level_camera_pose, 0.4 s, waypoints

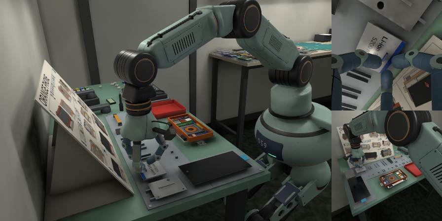R -72 366 526, -1 100 0, -92 -1 -38, 17, tips 0 -17 132, 14 8 133, -14 8 133. Base. Camera 394, -2 38 92, 100 4 0
R482591382499600500408499462017t500500500i500500500m500500500 B500500500

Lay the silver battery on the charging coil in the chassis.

R482595381499600500408499461016m500499500
